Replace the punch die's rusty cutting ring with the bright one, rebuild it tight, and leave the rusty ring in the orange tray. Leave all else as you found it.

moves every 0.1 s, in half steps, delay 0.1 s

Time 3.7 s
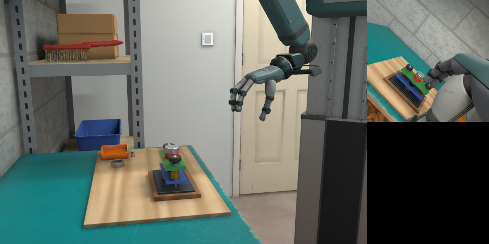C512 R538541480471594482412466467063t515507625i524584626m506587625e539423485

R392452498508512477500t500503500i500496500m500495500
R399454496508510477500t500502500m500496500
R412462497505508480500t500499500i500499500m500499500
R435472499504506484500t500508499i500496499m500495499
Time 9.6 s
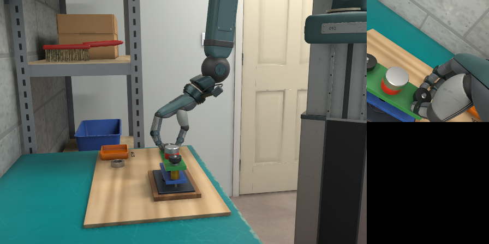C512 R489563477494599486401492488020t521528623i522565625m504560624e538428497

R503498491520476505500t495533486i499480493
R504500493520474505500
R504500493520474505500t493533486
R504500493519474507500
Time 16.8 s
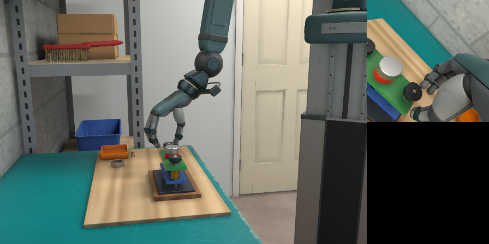C512 R489562482495600499404495474033t515523625i524571625m506571625e539425499

R499498460500492500500
R492500468
hold
hold
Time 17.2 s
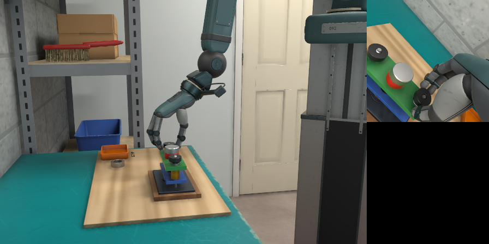C512 R489562476495600499404495471032t515523625i524571625m506571625e539426496

hold
R494500478500496500500
R486500468500494500500
R480500506500502500500
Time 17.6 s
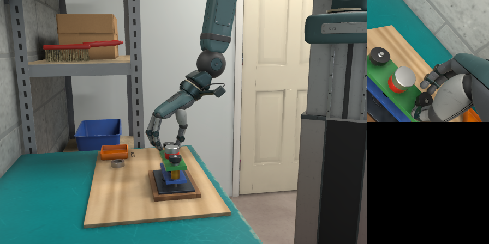C512 R488562474496600499405495469035t514521625i524571625m506571625e540426495

R480500550500512500500
R506500552499510501500t498506499
R535500524t498507498
R542500479500492500500t500502499
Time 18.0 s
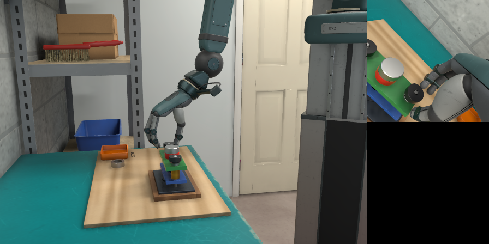C512 R488562481495600498404495474033t515523625i524571625m506571625e539426498

R527500445500486500500
R496502449501490499500t500499501
R469502474
R461498518500506500500
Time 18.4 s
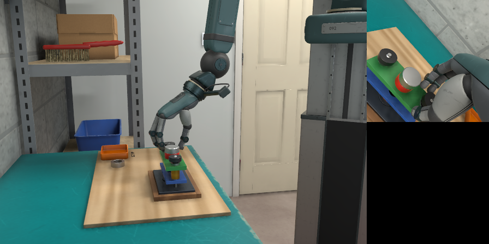C512 R488562472495600499405495468033t515523625i524571625m506571625e540426494

R475498556500514500500
R504498551
R533500523t495506499
R540500478500494500500t499502499
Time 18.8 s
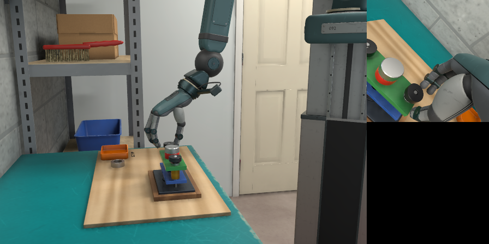C512 R489562481495600499404495474033t515522625i524571626m506571625e539425498

R527500445500488500500
R497502451500490500500
R469502474
R461498518500506500500
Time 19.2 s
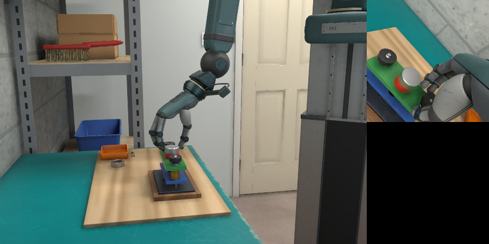C512 R488562472495600499405495468033t515523624i524571625m506571625e540426494

R473498555500512500500
R506498549500510500500
R535500522500502500500t496507500
R540500478501492501500t499502500
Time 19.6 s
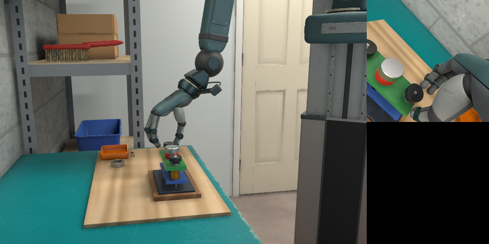C512 R489562481495600498404495474033t515523624i524571626m506571625e539425498

R527500445500488500500
R497502451500490500500
R469502474500496500500
R461500518500506500500
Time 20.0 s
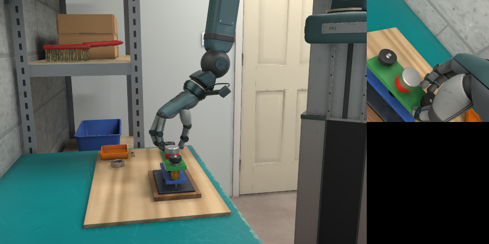C512 R488562472495600499405495468033t515523624i524571625m506571625e540426494

R473500555499514499500
R504498551
R536500523t498506499
R542500479500492500500t500502500
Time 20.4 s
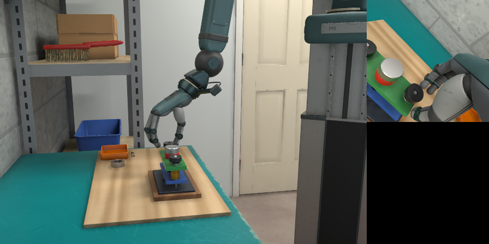C512 R488562481495600498404495474033t515522624i524571625m506571625e539426498

R525500450500490500500
R502500472491508495500t501499500
R480498506481530488500
R481498518474540489500m500495499
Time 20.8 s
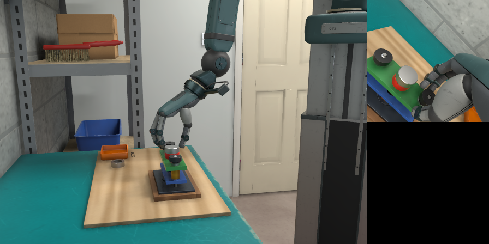C512 R490561476499600492402497481034t515523624i524571625m506572626e540425496

R492500512472540495500
R499500504482526499500m500500499
R500500500494508500500m500501500
hold
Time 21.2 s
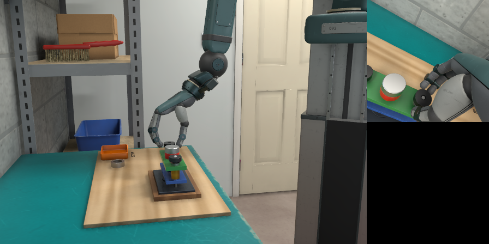C512 R489561477498598478400498500033t515523624i524571625m506570625e539426497

hold
Rt500504500i500495500m500495500
hold
Rt500504500i500495500m500495500
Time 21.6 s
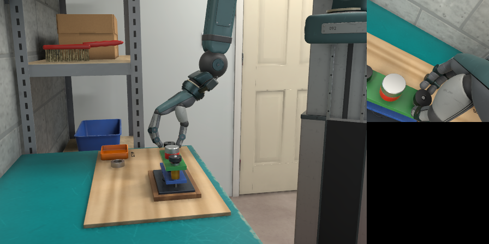C512 R489561477498598478400498500029t515524624i524568625m506569625e539426497

Rt500504500i500495500m500495500
Rt499500500i500499500m500499500
Rt500505499i499498499m500498499
Rt501511497i499496498m500497498
Rt501514496i499494498m500495497
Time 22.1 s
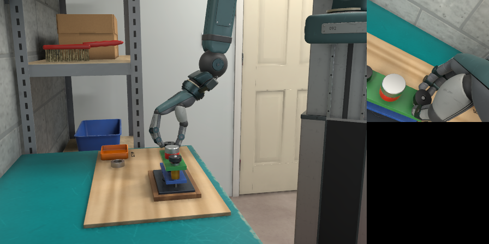C512 R489561477498598478400498500025t515526624i524565625m506566625e539426497

R500498500503498500500m500495498
R499498499510486501500i499493498m500494498
R498498496520474502500
R500498494523468502500
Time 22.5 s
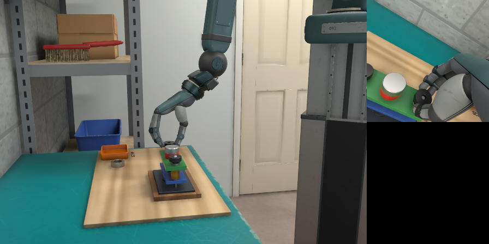C512 R489561477499599484400498493023t516527624i524565625m507565625e539425497

R501498496523468502500
R500496497517476502500
R500494500510486504500
R500492500504494501500
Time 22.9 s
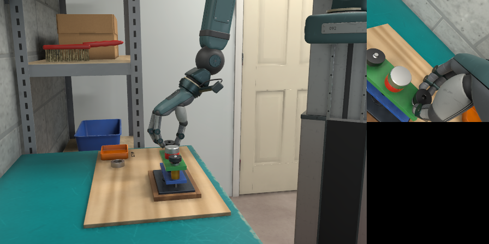C512 R489561476499600498404498472023t516527624i524565625m507565625e540424496

R500490500
R500486500500500500500
R497482500
R487482496
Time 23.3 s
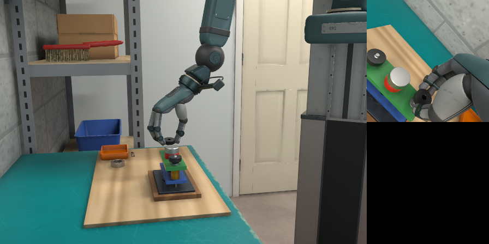C512 R489558476498600499404498471023t516527624i524565625m507565625e541421496

R473484488500498500500
R443490473
R417500463500498500500
R414516460500498500500
